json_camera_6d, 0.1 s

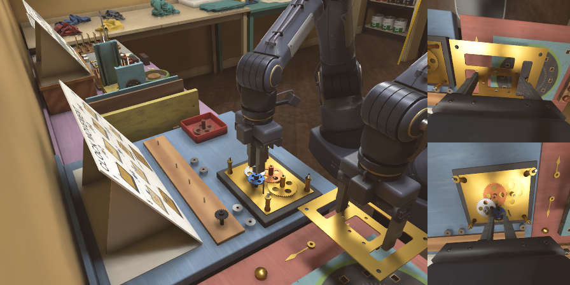R 99 50 755, 5 84 55, 49 46 -74, 20. L 264 142 574, 5 83 55, 50 46 -74, 88. Base. Camera 553, -5 -83 -55
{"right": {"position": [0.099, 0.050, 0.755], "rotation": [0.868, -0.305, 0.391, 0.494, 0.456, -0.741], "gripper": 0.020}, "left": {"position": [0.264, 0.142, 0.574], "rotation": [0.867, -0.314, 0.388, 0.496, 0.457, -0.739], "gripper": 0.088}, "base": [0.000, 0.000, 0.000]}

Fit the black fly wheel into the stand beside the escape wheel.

{"right": {"position": [0.086, 0.058, 0.743], "rotation": [0.868, -0.307, 0.390, 0.494, 0.456, -0.740], "gripper": 0.020}, "left": {"position": [0.264, 0.142, 0.573], "rotation": [0.867, -0.314, 0.388, 0.496, 0.456, -0.739], "gripper": 0.078}, "base": [0.000, 0.000, -0.001]}
